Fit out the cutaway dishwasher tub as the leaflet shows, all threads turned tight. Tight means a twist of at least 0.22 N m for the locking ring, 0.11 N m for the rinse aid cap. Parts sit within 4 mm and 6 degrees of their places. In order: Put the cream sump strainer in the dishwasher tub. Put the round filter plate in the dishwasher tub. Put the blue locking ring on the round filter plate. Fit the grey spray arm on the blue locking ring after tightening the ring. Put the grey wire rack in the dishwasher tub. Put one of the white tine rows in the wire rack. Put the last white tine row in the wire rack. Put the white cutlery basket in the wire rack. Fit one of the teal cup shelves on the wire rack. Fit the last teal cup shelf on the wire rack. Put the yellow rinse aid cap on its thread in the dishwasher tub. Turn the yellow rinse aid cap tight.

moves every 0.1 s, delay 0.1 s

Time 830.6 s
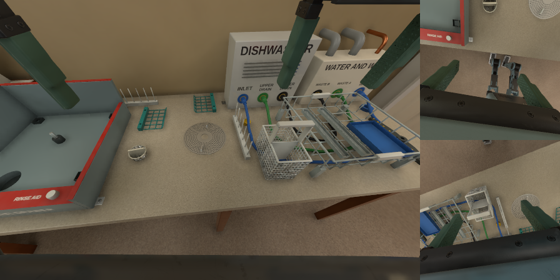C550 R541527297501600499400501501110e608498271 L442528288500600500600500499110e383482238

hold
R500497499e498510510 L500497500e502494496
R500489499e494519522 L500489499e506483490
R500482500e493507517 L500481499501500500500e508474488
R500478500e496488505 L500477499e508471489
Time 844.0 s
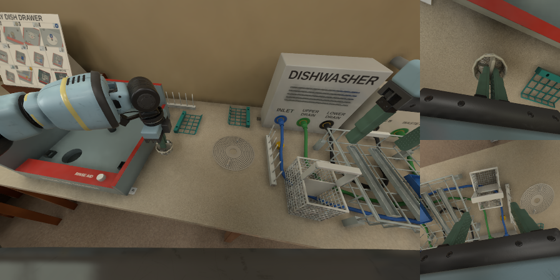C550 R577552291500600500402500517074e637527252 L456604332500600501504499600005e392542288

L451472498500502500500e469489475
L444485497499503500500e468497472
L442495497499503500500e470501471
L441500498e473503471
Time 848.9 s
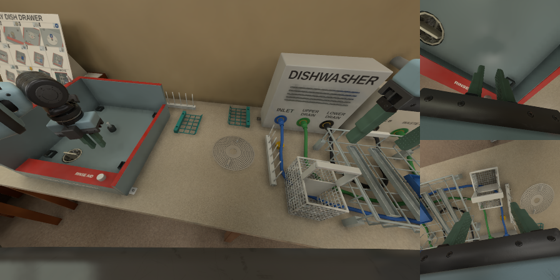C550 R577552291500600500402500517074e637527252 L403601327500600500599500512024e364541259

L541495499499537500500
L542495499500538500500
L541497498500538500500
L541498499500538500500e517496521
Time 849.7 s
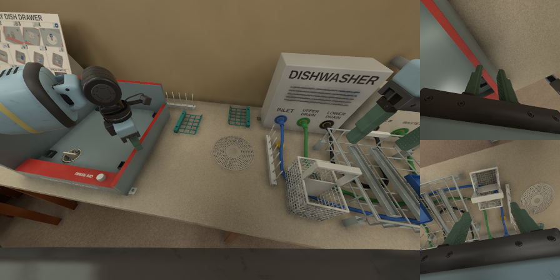C550 R577552291500600500402500517074e637527252 L440598325500600500550500414028e378539277

L542501498500538500500e527500522
L542500499500538500500e527499520
L541501499500538500500
L541501498499538500503
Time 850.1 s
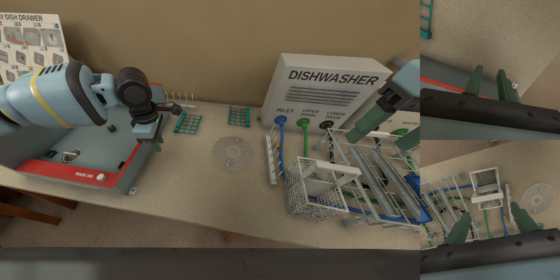C550 R577552291500600500402500517074e637527252 L459598325500600500494500400028e390539287

L541500498499538500500
L541500499500538500503
L541501499500538499500e533498514
L541501499500538499500
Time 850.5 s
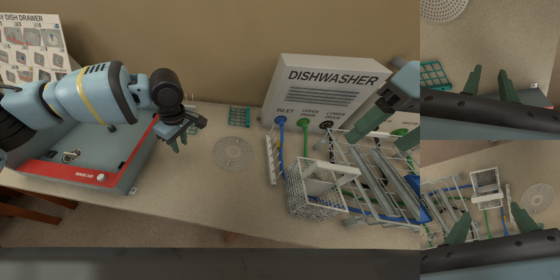C550 R577552291500600500402500517074e637527252 L477599324500600499440499420032e404540295

L541500498500538500500
L542501498500538500500
L542501499500538500503
L541501499500538500500e539501506
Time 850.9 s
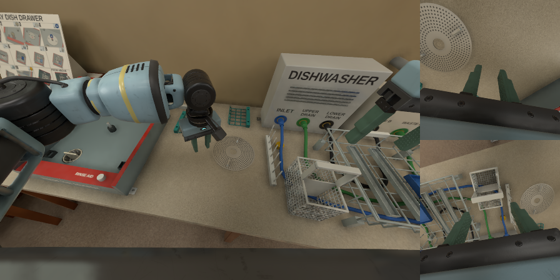C550 R577552291500600500402500517074e637527252 L495599323500600499406500467035e420540300

L541500498500537500500e537499503
L538501498500535500500e535500501
L533504499500531499500e530502500
L525509499500524499500
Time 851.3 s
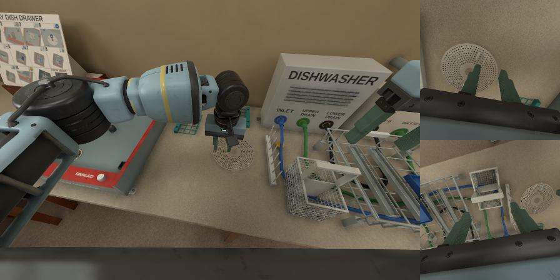C550 R577552291500600500402500517074e637527252 L513600322500600499402500521035e437541301

L517513499500516500500
L510512500501509500500
hold
hold
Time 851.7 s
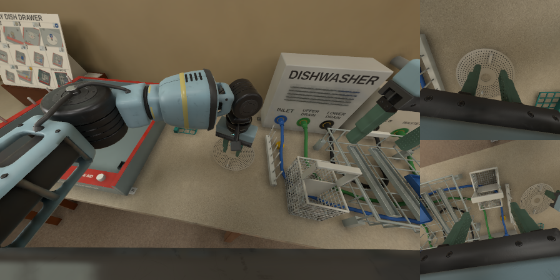C550 R577552291500600500402500517074e637527252 L519604322500600500409500541035e445543301

hold
hold
L500509500
L500519501
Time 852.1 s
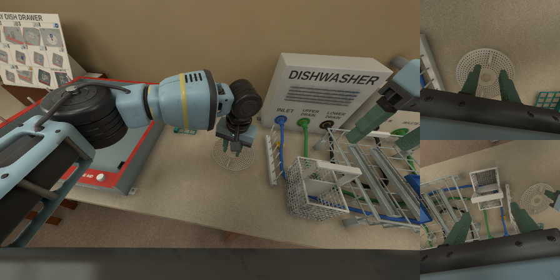C550 R577552291500600500402500517074e637527252 L519604322500600500409500541035e445543301

L499528502
L499533502
L500531501
L500526500
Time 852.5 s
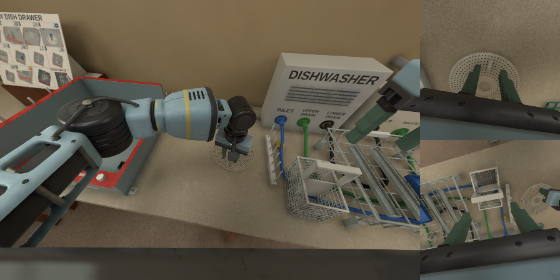C550 R577552291500600500402500517074e637527252 L519615322500600500409500541035e446550300

L500520500500500500500e503508499
L500515500
L500507500
hold
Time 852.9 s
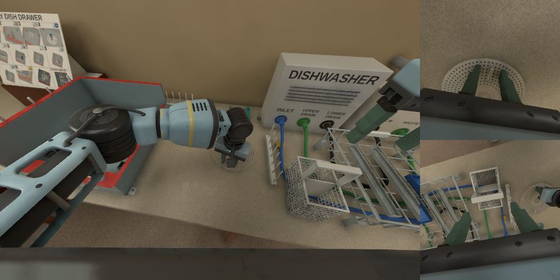C550 R577552290500600500402500517074e637527252 L519625322500600500409500541035e447554300

L500500500
hold
L500500500500500500465
hold
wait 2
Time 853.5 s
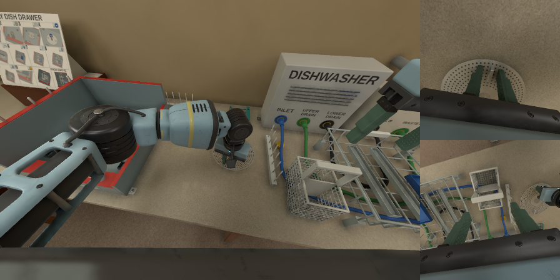C550 R577552290500600500402500517074e637527252 L519625322500600500409500541019e447555300

hold
hold
L500498500
L499489500
L496478502500498500500
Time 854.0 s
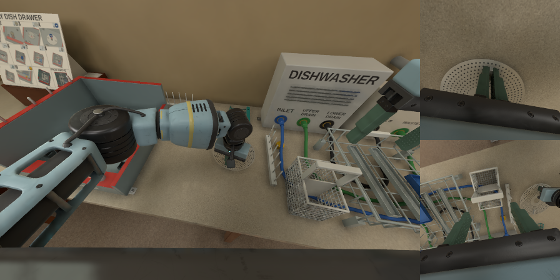C550 R577552290500600500402500517074e637527252 L519625322500600500409500541005e447555300

L484469506500492500500
L471465510500487500500
L459470513500482500500e460481501
L451476516500478500500e456483499
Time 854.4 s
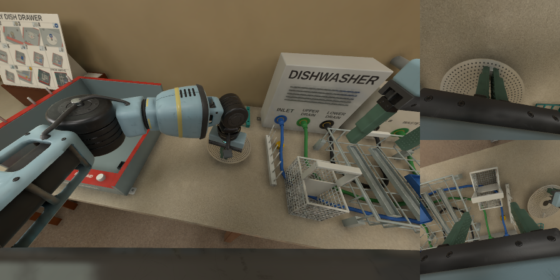C550 R577552290499600500402500517074e637527252 L512613325500600500405500531005e439548301

L448480517500476500500e455487496
L447481517500476500500e458490494
L447480517500476500500e458490491
L447483517500476500500e462491490
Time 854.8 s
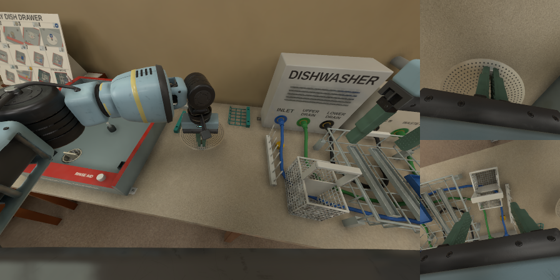C550 R577552291499600500402500517074e637527252 L490603332500600500400500495005e420542300

L447486517500475501500e465492488
L446489518500475500500e467494487
L445494519501475500500e468498486
L444498518501475501500e471499486
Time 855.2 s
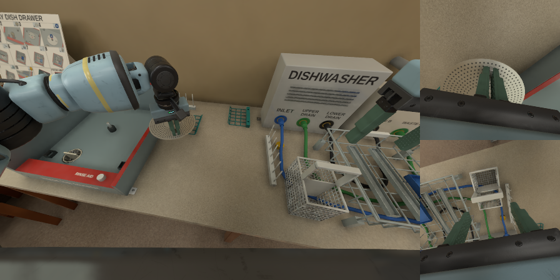C550 R577552291499600500402499517074e637527252 L466597340501600499409500458005e404539295

L445499518500475501500e476500487
L445499519500475500500e479499487
L445500518501475500500
L445500518501475501500
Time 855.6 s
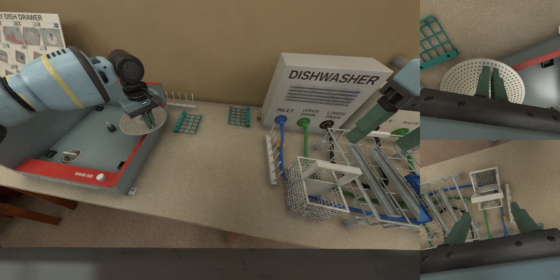C550 R577552290500600500402500517074e637527252 L444596347501600499428500430005e393539289

L445500518500475501500
L447500518500476500500
L454502515500479500500
L464505512501483501500e499500500
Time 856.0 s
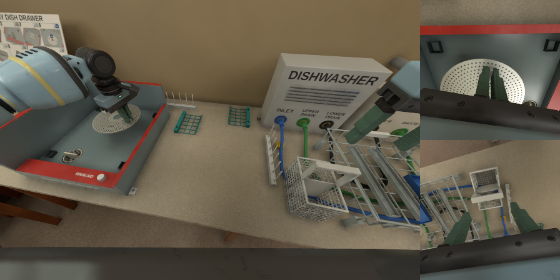C550 R577552291500600500402500517074e637527252 L417597357501600499464500407005e388541285

L477510508501489501500e500501500
L487512504500494501500
L495508502
L499503501
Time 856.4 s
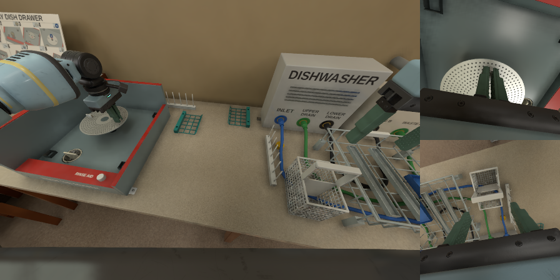C550 R577552291500600500402500517074e637527252 L405601360500600499483500402005e388542285

hold
hold
L501509500
L501519501500499501500
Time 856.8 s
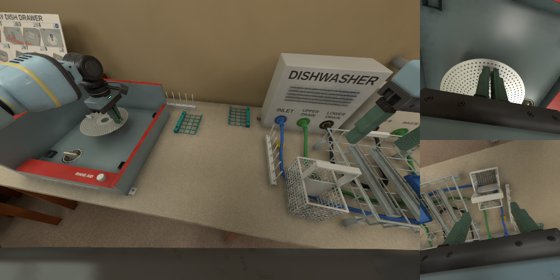C550 R577552291500600500402500517074e637527252 L405602360500600500483500402005e388542286

L501521501
L501517501
L501513500
L500510500
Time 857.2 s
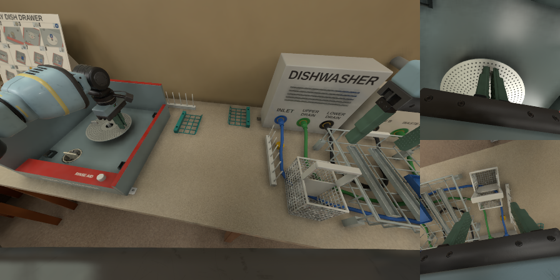C550 R577552291500600500402500517074e637527252 L405611361500600499484499401005e389546286

L500505500
hold
hold
hold
L500504500
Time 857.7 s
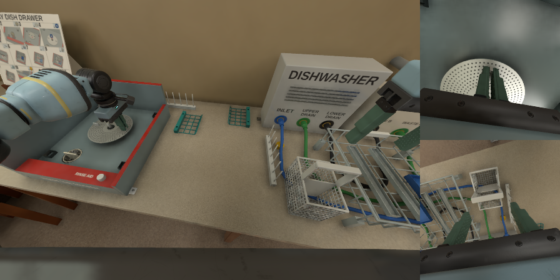C550 R577552291500600500402500517074e637527252 L405613361499600499484499401005e389548286

L500508500
L500509500
L500508500
L500505500
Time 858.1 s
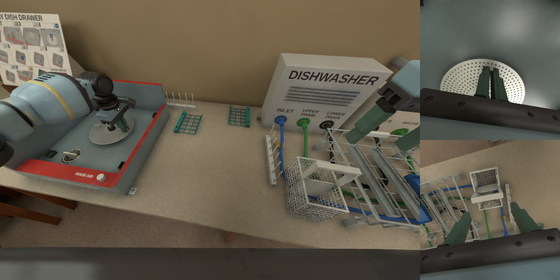C550 R577552291500600500402500517074e637527252 L405616361499600499484499401005e390549286

hold
hold
hold
L500500500500500500513
hold
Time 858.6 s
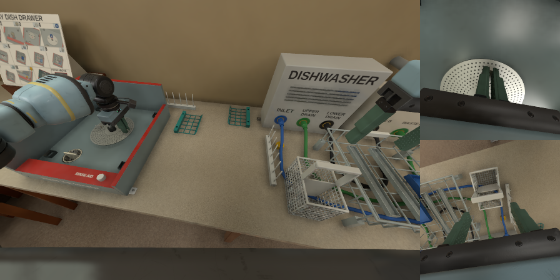C550 R577552291500600500402500517074e637527252 L405617361500600499484499401005e390550287

hold
hold
L500498500
L502489499
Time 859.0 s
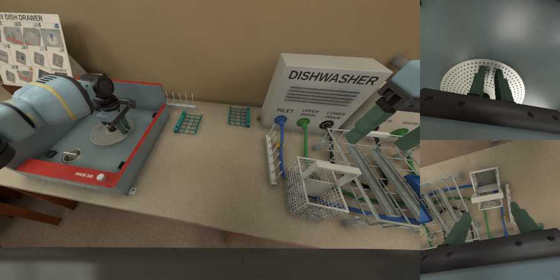C550 R577552291500600500402500517074e637527252 L405617361500600499484499401018e390550287

L506479498500499500505
L518472493500496500500e496483499
L531470488500494500509
L541473485500492500500
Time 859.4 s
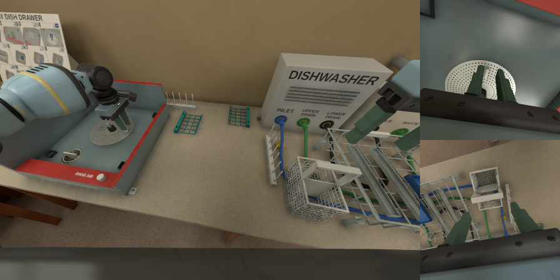C550 R577552291500600500402500517074e637527252 L410609359500600499486499401023e389545286

L547478483500491500505
L551482482500490500500
L552484481500490500506e510489506
L552487481500490500500e514490509
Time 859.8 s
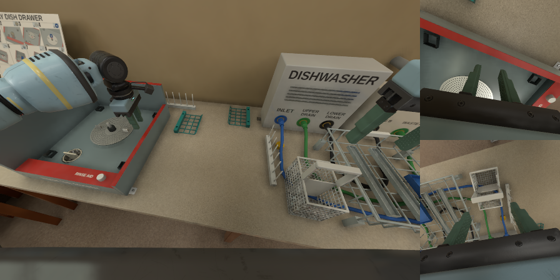C550 R577552291500600500402500517074e637527252 L432597351499600500502500400039e389541286

L553488481500489500506e517492510
L553489481500489500500e520494511
L552487482500490499505e522492511
L548490482500490499500e523495511
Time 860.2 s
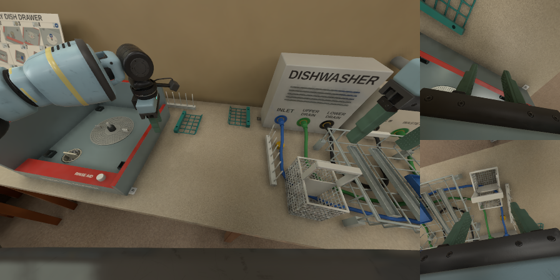C550 R577552291500600500402500517074e637527252 L456592342499600500517500402050e397536291

L544491484500491500500e524493510
L533493488500494500500
L522495492500496499500
L511498496500497499500
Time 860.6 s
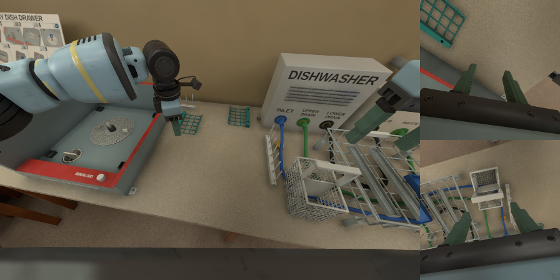C550 R577552291500600500402500517074e637527252 L473588336499600500529500404050e407534295

L503499499500499500503
hold
L500500500
hold
hold
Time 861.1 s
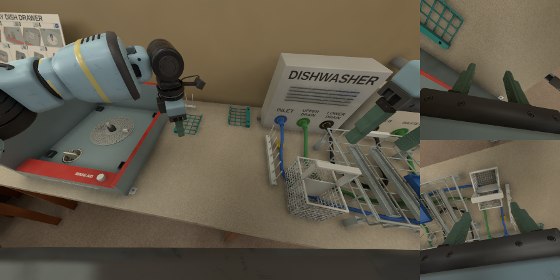C550 R577552291500600500402500517074e637527252 L475588335500600500530500405053e408533296

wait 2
B500498500
B499496500
B499495500
B499493500
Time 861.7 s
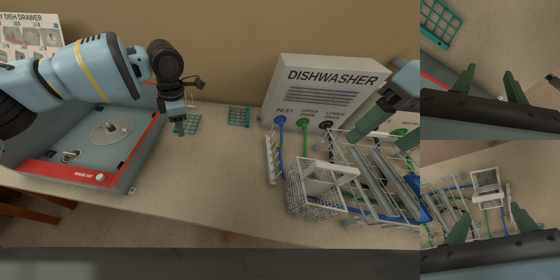C550 R577552291500600500402500517074e636527252 L475588335500600500530500405053e408533296

B499491500
B498490501
B498488501
B498486500
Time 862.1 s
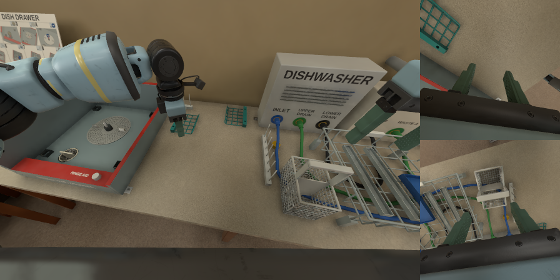C550 R577552291500600500402500517074e636527252 L474588335500600500530500405053e408533296

B497484500
B497482500
B497481501
B497480501
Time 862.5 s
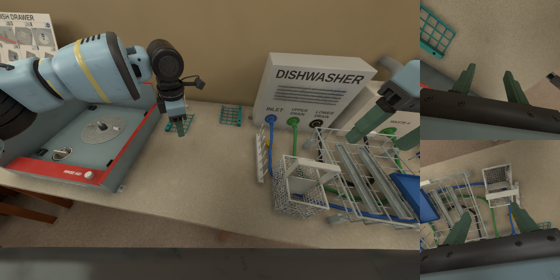C550 R577552291500600500402500517074e636527253 L475588335500600500530500405053e407534296

B496478501
B496477500
B496475500
B496474501
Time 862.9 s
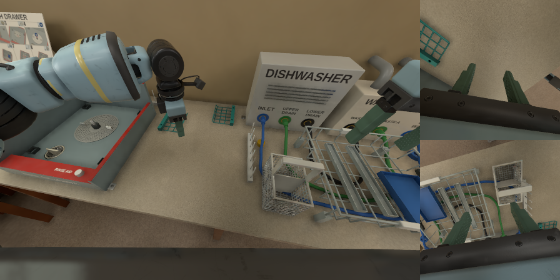C550 R577552291500600500402500517074e635527253 L475588335500600500530500405053e407534296

B495472501
B495471501
B495470501
B495469501
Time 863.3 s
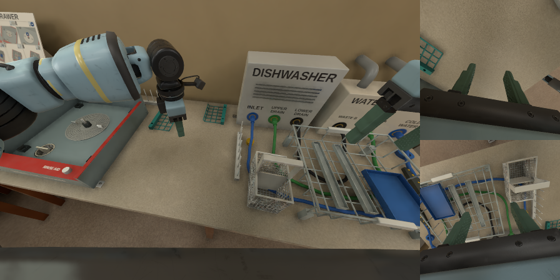C550 R577552291500600500402500517074e635527253 L475588335500600500530500405053e407534296

B495467501
B495467501
B494466501
B494465501
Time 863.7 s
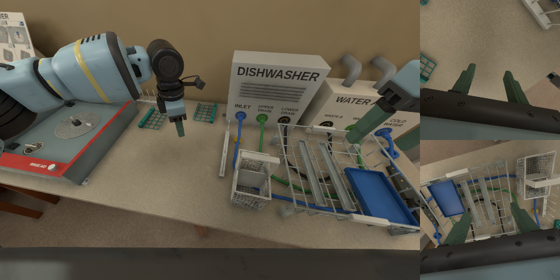C550 R577552291500600500402500517074e635527253 L474588335500600500530500405053e406533296

B494464501
B494463501
B494462501
B494462501
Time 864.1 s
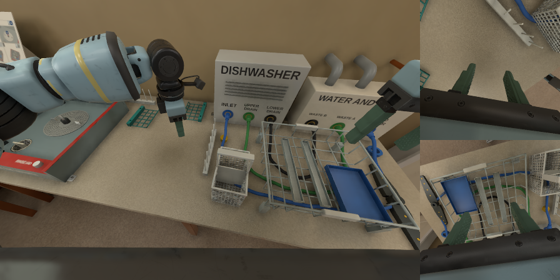C550 R577552291500600500402500517074e635527253 L475588335500600500530500405053e406533296

B494462501
B494461501
B493460501
B493460501
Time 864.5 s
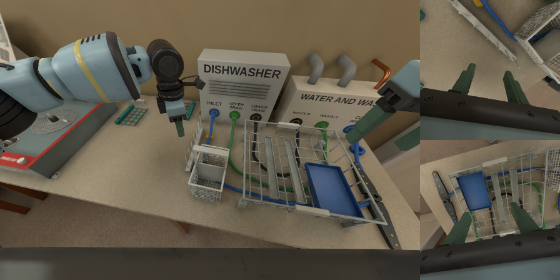C550 R577552291500600500402500517074e635527253 L475588335500600500530500405053e406533296

B494460501
B494460501
B493460501
B493460501
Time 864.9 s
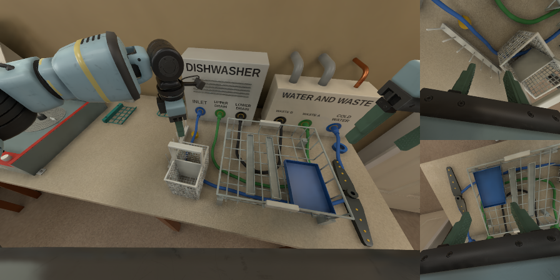C550 R577552291500600500402500517074e635527252 L475588335500600500530500405053e406533296

B494460501
B494460501
B493460501
B493461501
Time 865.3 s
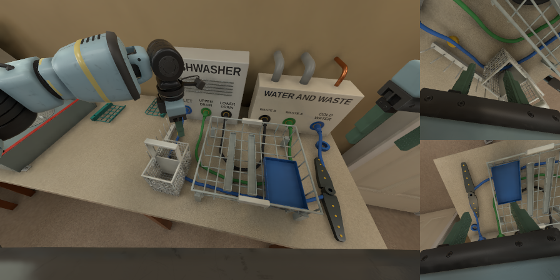C550 R577552291500600500402500517074e637527252 L475588335500600500530500405053e408534296

B494461501
B494461502
B494462502
B494463501
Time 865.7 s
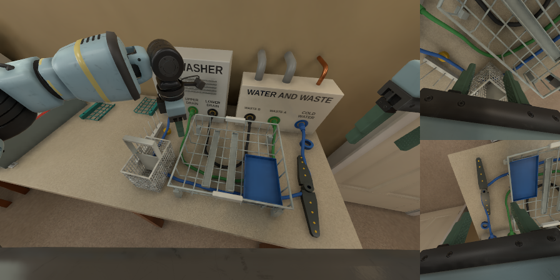C550 R577552291500600500402500517074e637527252 L475588335500600500530500405053e409534296

B494464500
B494465501
B494465501
B495466501
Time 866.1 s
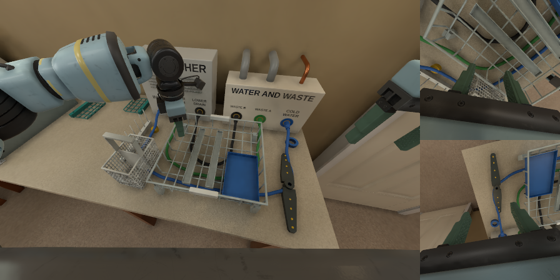C550 R577552291500600500402500517074e637527252 L475588335500600500530500405053e408534296

B495467501
B495468501
B495469501
B495470501
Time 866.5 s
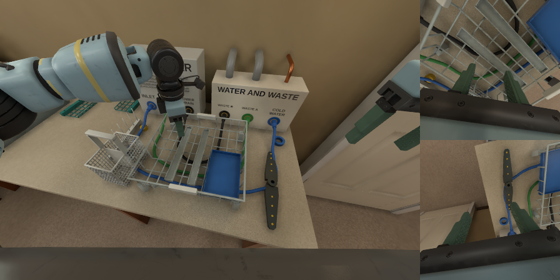C550 R577552291500600500402500517074e637527252 L474588335500600500530500405053e408533296

B495472501
B495474501
B496475500
B496476500
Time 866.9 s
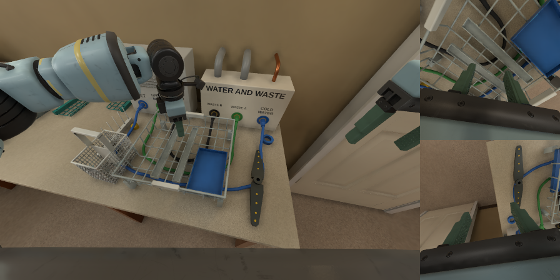C550 R577552291500600500402500517074e635527253 L474588335500600500530500405053e407534296

B496477501
B497479501
B497480501
B497482500
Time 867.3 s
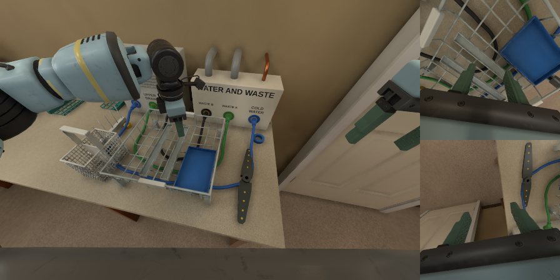C550 R577552291500600500402500517074e635527253 L474588335500600500530500405053e407534296

B497484500
B498485500
B498487501
B498489501
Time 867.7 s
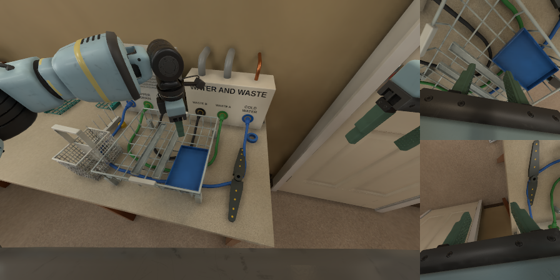C550 R577552291500600500402500517074e636527252 L474588335500600500530500405053e408534296

B498490500
B499492500
B499494500
B499496500
